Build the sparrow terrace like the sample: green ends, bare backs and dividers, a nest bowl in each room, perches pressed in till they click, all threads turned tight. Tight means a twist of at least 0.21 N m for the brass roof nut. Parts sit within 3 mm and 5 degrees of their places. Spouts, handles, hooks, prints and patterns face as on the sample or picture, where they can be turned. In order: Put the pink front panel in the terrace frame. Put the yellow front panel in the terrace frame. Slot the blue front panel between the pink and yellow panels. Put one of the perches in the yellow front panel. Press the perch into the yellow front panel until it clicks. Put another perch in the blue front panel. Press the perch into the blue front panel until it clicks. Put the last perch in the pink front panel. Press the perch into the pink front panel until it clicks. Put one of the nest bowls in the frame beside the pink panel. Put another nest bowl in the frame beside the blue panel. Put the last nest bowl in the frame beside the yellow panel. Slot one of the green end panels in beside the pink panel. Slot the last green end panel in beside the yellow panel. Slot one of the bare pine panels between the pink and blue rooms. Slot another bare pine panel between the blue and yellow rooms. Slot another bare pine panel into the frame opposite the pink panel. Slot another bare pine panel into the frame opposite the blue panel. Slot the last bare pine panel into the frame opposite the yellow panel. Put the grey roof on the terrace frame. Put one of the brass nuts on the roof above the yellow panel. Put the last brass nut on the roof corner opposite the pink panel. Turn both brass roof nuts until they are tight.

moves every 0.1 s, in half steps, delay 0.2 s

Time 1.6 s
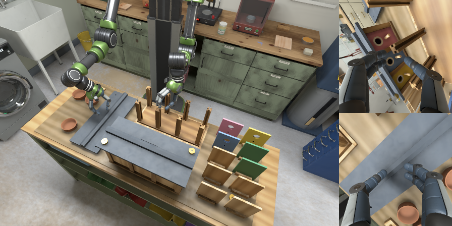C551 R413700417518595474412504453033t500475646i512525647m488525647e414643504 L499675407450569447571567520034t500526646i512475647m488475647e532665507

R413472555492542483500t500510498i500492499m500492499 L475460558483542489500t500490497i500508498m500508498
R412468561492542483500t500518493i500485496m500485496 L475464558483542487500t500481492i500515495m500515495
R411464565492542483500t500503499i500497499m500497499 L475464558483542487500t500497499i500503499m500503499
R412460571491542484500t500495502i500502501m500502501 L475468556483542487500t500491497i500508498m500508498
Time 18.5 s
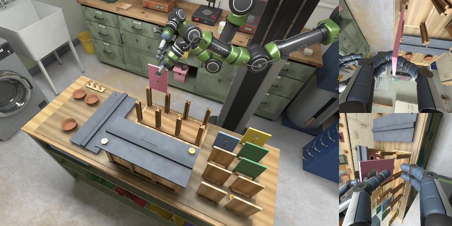C551 R492647468463578450514558580021t500480645i512519647m488519647e577670491 L495644435458585531455510411003t500510645i512490646m488490646e608624438

L502520502
L504532501
L504554501
L504578501
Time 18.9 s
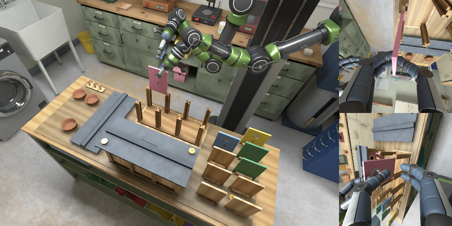C551 R492647468463578450514558580021t500480645i512519647m488519647e577670491 L495647435458585532455510411003t500510645i512490646m488490646e609626438

L504596501
L504604501
L504604501
L504598501
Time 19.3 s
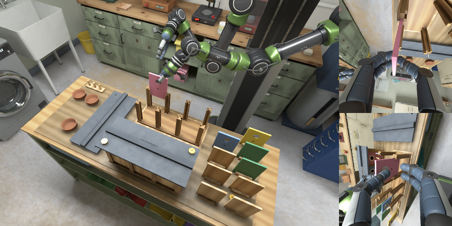C551 R492647468463578450514558580021t500480645i512519647m488519647e577670491 L495660435458585532455511411003t500510645i512490646m488490646e612629438

L504578501
L504558501
L504538501
L506528501
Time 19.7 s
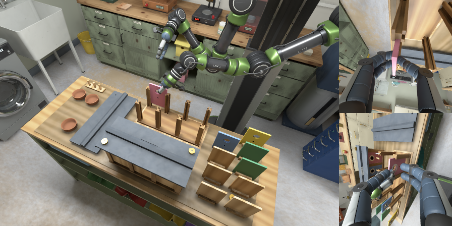C551 R492647468463578450514558580021t500480645i512519647m488519647e577670491 L495677435458585532455511411003t500510645i512490646m488490646e614632438

L504524501
L504522501
L504514501
hold
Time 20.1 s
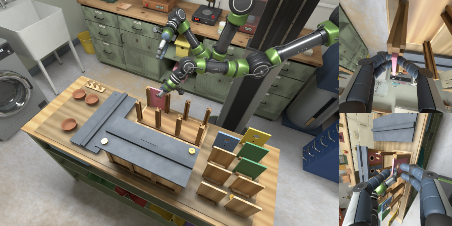C551 R492647468463578450514558580021t500480645i512519647m488519647e577670491 L495684435458585532455510411003t500510645i512490646m488490646e614633438

hold
Lt500491496i500508497m500509496
R502498502 Lt500497499i500503499m500503499
Lt500501500i500499500m500499500
Lt500502500i500498500m500498500
Lt500503500i500497500m500497500
Lt500504500i500496500m500496500
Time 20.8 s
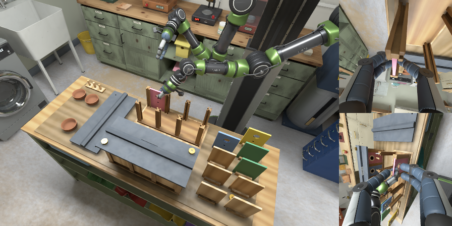C551 R492646468463578450514558580021t500480645i512519647m488519647e577670491 L495686435458585532455510411005t500512645i512489646m488489646e614632438

Lt500507500i500493500m500493500
hold
hold
hold
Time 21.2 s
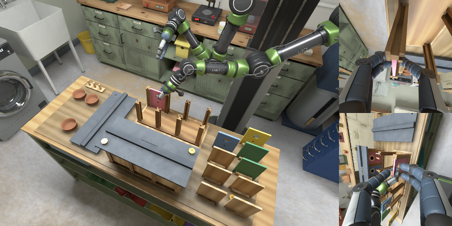C551 R492647468464578450514558580021t500480645i512519647m488519647e577670491 L496686435458585532455510411016t500517645i512484646m488484646e614633438

L504494501
L504472501
L508448498
L529430484500500498500
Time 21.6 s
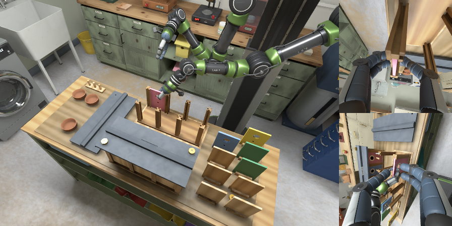C551 R492646468463578450514558580021t500480645i512519647m488519647e577670491 L496685435458585532455510411021t500520645i512482646m488481646e614633438

L556430466497500496500
L584440450497502495500
L603454442497502495500
L614466438496502493500
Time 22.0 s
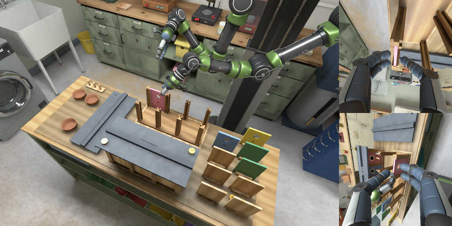C551 R492647468464578450514558580021t500480645i512519647m488519647e577670491 L501674432459586531455510411021t500520645i512482646m488481646e617636437

L620474439496502493500
L620478439496502493500
L622482440498500492500
L622486440498500492500
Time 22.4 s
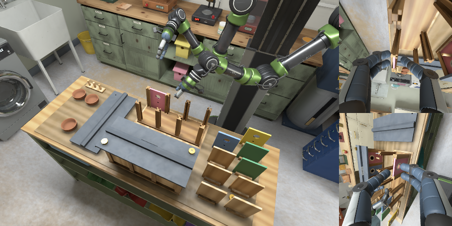C551 R492646468464578450514558580021t500480645i512519647m488519647e577670491 L521668421462588529454510412021t500520645i512481646m488481646e628648433

L623490442
L622496440499500494500
L625500442499500494500
L625504442498498492500
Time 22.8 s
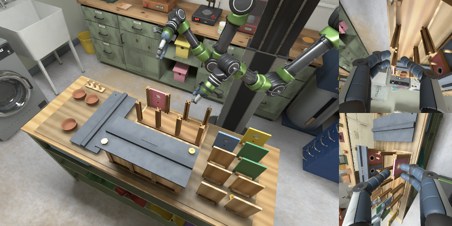C551 R492646468464578450514558580021t500480645i512519647m488519647e577670491 L542666411465589528455510411021t500520645i512481646m488481646e640656430

L623506442
L623510442499498494500
L623512444499500494500
L624514446499500494500
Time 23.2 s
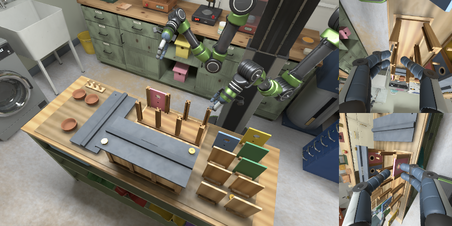C551 R492646468464578450514558580021t500480645i512519647m488519647e577670491 L563667400467590527456511411021t500520645i512481646m488481646e653663428

L624516448499500494500
L625520450499502494500
L625522452
L625526452497502496500
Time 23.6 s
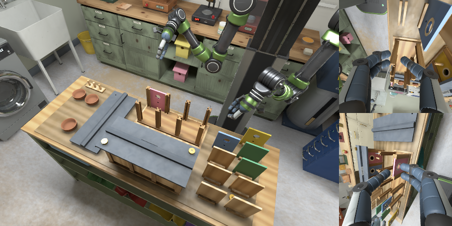C551 R492646468464578450514558580021t500480645i512519647m488519647e576670491 L585669391470592527456512411021t500520645i512481646m488481646e667667428

L623528452
L621532453495500497500
L616532456495500497500
L597528464495500497500
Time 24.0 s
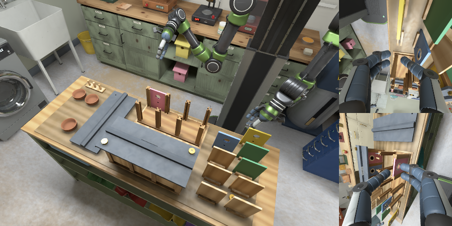C551 R492646468464578450514558580021t500480645i512519647m488519647e576670491 L607674382472592526456512411021t500520645i512481646m488481646e679670432

L574522473
L543514483
L523506491
L508502498
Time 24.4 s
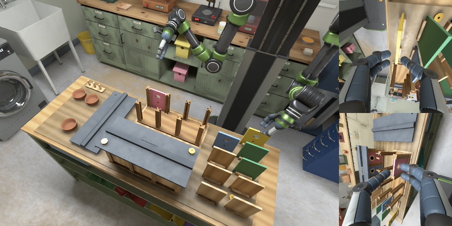C551 R492646468463578450514558580021t500480645i512519647m488519647e576670491 L623679376473593524456510411021t500520645i512481646m488481646e687671438

hold
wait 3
L500500502
hold
hold
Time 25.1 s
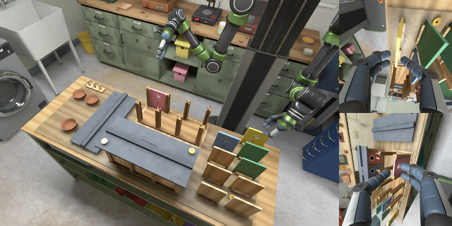C551 R492646468463578450514558580021t500480645i512519647m488519647e576670491 L624680375473593524456510411021t500520645i512481646m488481646e688671439

hold
L502516502
L502530502t500497500i500503500m500503500
L502540502i500502500m500502500
L502538500t500498500m500502500
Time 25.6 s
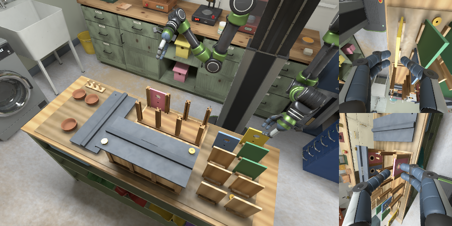C551 R492646468463578450514558580021t500480645i512519647m488519647e576670491 L624680375473593524456510411021t500520645i512481646m488481646e688671439

L504534499498498500500t500497499i500502499m500503499
L504530501t500491497i500507498m500507498
L502518502t500498500i500501500m500501500
L502508502t500494498i500504499m500504499
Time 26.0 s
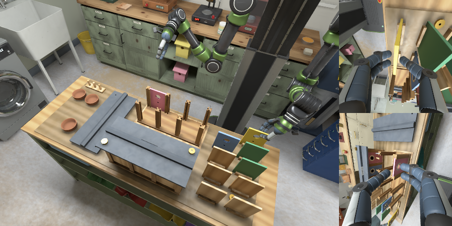C551 R492646468463578450514558580021t500480645i512519647m488519647e576670491 L624687375473593524456510411016t500517645i512483646m488484646e690671442

Lt500505502i500497501m500497501
Lt500500501i500501501m500502501
Lt500500502i500502501
Lt500497501i500503501m500503501
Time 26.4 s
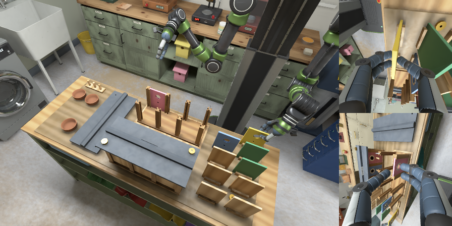C551 R492646468463578450514558580021t500480645i512519647m488519647e576670491 L624690375473593523457510410009t500513644i512486645m488487646e691671443

Lt500496500i500504500m500504500
Lt500495500i500504500m500505500
Lt500501500i500505500m500501500
Lt500495498i500503499m500504498
Lt500489495i500507497m500508496
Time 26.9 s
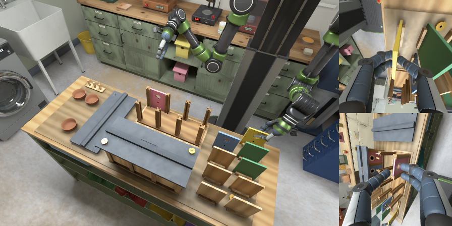C551 R492646468463578450514558580021t500480645i512519647m488519647e576670491 L624690375473593523457510410005t500511646i512489647m488489647e691671443

L502496502t500484492i500510495m500511495
L502478502
L498456502i500511495m500511495
L482434504t500486494m500512495
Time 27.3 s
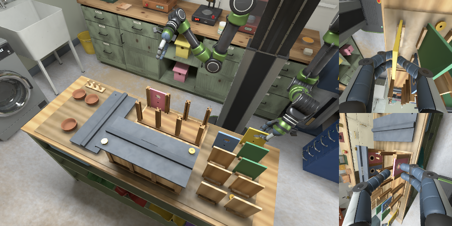C551 R492646468463578450514558580021t500480645i512519647m488519647e576670491 L624689375473593523457510410003t500510645i512490646m488490646e691671443

L460422506498502500500
L435418511
L416418517498502498500
L402422522498502498500
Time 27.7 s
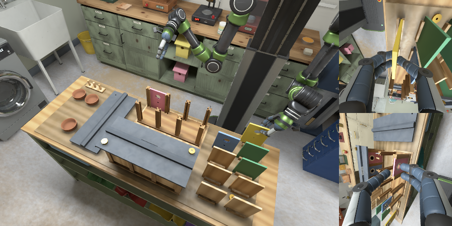C551 R492646468463578450514558580021t500480645i512519647m488519647e576670491 L620678376473594523456509411003t500510645i512490646m488490646e687671438

L395426528
L393432534498502502500
L393436538
L393440544
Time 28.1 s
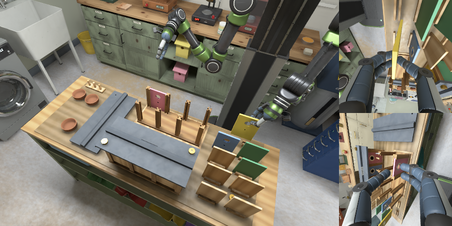C551 R492647468463578450514558580021t500480645i512519647m488519647e576670491 L602665379475594522455508411003t500510645i512490646m488490646e674669427

L393442546499500504500
L394446550499500506500
L397448554499498506500
L397450558499498506500
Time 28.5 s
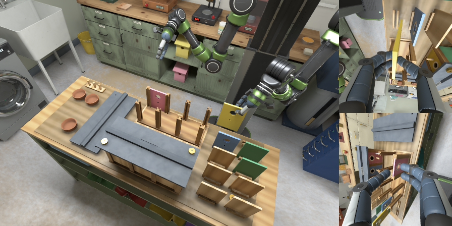C551 R492646468463578450514558580021t500480645i512519647m488519647e576670491 L582655386473594521455507411003t500510645i512490646m488490646e659664422

L399452564
L404456571501500504500
L412460577502500502500
L431468573504498499500
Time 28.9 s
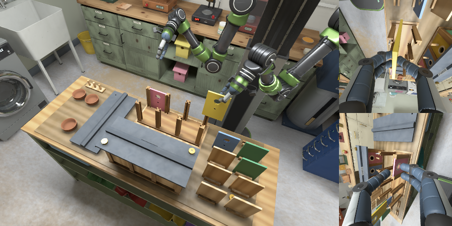C551 R492646468463578450514558580021t500480645i512519647m488519647e577670491 L564646396471593520455505411003t500510645i512490646m488490646e644657423

L452476563505498495500
L472488544
L484496530504500497500
L493508518
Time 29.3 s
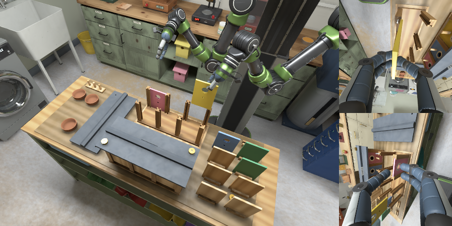C551 R492647468463578450514558580021t500480645i512519647m488519647e577670491 L551641409472593522456508411003t500510645i512490646m488490646e633651427

L498512509
L503512504
hold
hold
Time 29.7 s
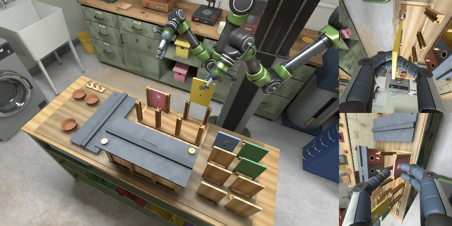C551 R492646468463578450514558580021t500480645i512519647m488519647e577670491 L549643411473593523456510411003t500510645i512490646m488490646e632650428

L502498502
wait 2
L504502499502500500500
L505508497
L505512497
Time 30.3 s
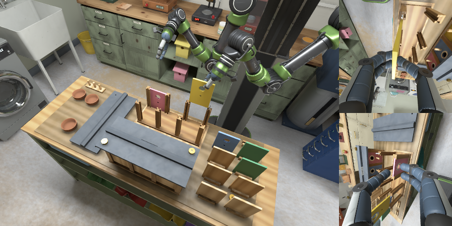C551 R492647468463578450514558580021t500480645i512519647m488519647e577670491 L549643412473593523456510411003t500510645i512490646m488490646e632650429

L506514499502500502500
L504514501
L504516501
L502526502
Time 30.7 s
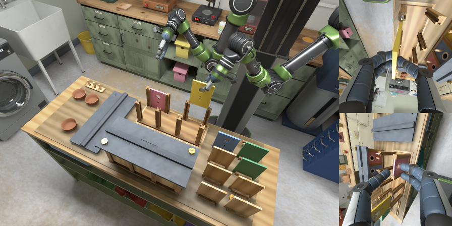C551 R492646468463578450514558580021t500480645i512519647m488519647e577670491 L549646411473593525456511411003t500510645i512490646m488490646e633651428

L502540502
L504564501
L504584501
L504598501
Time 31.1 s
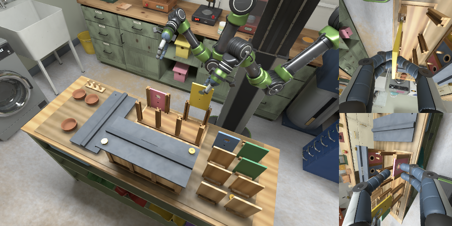C551 R492647468464578450514558580021t500480645i512519647m488519647e577670491 L549651411473593525456511411003t500510645i512490646m488490646e636653429

L504600501
L504598501
L502592502
L502572502
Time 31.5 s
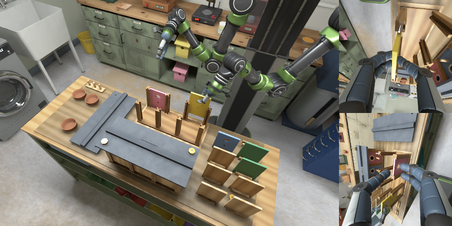C551 R492646468463578450514558580021t500480645i512519647m488519647e577670491 L550668411473593525456511411003t500510645i512490646m488490646e643658431

L502552502
L502534502
L502528502
L502524502
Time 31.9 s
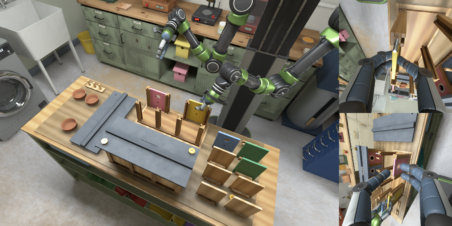C551 R492646468463578450514558580021t500480645i512519647m488519647e577670491 L550681411473593525456511411003t500510645i512490646m488490646e649661432

L502522502
hold
Lt500487494i500512494
hold
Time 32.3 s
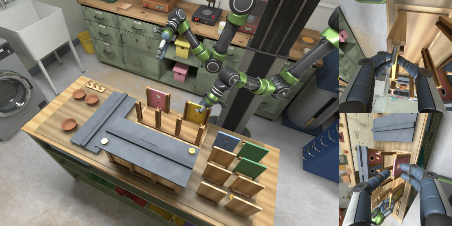C551 R492646468463578450514558580021t500480645i512519647m488519647e577670491 L550685411473593525456511411003t500510645i512490646m488490646e651662432

hold
L502502502t500493498i500506498m500506498
Lt500500501i500500501m500501500
Lt500502500i500499500m500499500
L502502502500502498500t500503500i500497500m500497500
Lt500503499i500496499m500496499
Lt500507500i500493500m500492500
Lt500507500
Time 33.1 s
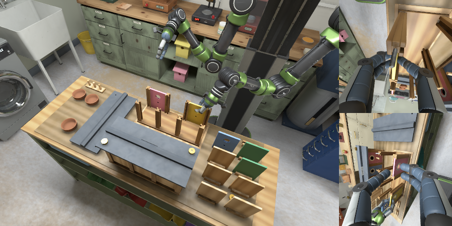C551 R492647468463578450514558580021t500480645i512519647m488519647e577670491 L550686411473593525456511411007t500512645i512489646m488488647e651662432

Lm500495500
Lm500498500
Li500499500
L502486500i500499500
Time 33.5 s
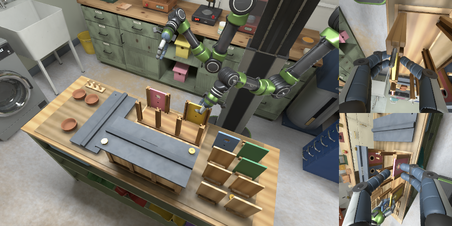C551 R492646468463578450514558580021t500480645i512519647m488519647e577670491 L549686411474593525456511411020t500519645i512482646m488481647e651662432

L502464500
L507440486498500502500
L515430462496500503500
L528438435495500505500
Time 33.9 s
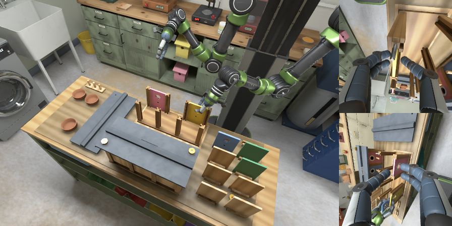C551 R492647468463578450514558580021t500480645i512519647m488519647e577670491 L549682411473593525456511411022t500520645i512481647m488481646e650662432

L543458412
L562482402
L576504401500500498500
L585516407502500498500
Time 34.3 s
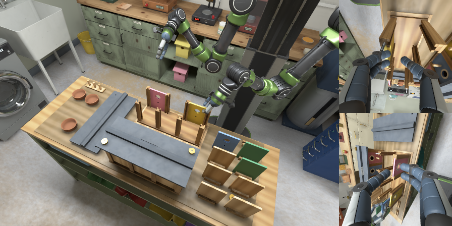C551 R492647468464578450514558580021t500480645i512519647m488519647e577670491 L554673399471593523456508411022t500520645i512481646m488481646e649661428

L590522412
L591522416502498498500
L591524418
L581520426500500498500
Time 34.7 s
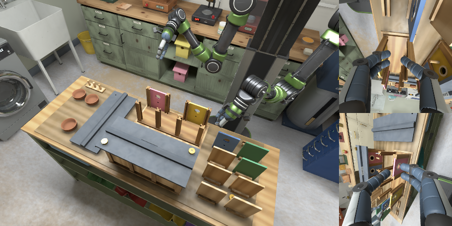C551 R492646468464578450514558580021t500480645i512519647m488519647e577670491 L569676382472593524456509411022t500520645i512481646m488481646e657663424

L566518442
L543510463
L525506483
L511502494
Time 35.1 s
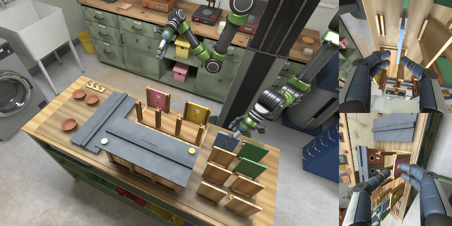C551 R492646468463578450514558580021t500480645i512519647m488519647e576670491 L582679370473593524456510411022t500520645i512481646m488481646e664665421

hold
hold
hold
L502514500
L504528499500498498500t500497500i500503500m500503500
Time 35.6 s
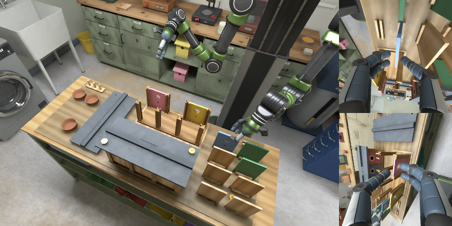C551 R492647468464578450514558580021t500480645i512519647m488519647e576670491 L584680369473593524456510411022t500520645i512481646m488481646e665665421

L504538499t500497499i500503499
L504538501t500497500i500503500
L502534502t500496499i500503499m500503499
L502528502t500500501i500500501m500501500
